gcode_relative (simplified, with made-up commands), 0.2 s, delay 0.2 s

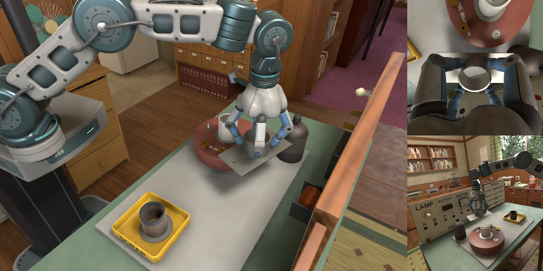R 643 210 160, 1 1 -100, 94 33 1, 62, tips 0 -41 157, 40 0 157, 0 40 157, -41 0 157. Camera 767 -296 584, -37 69 -63, 89 46 -3

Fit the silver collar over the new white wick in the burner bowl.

G91 G1 X-24.3 Y20.8 Z3.8 A0.0 B-0.1 C22.7 S47.4
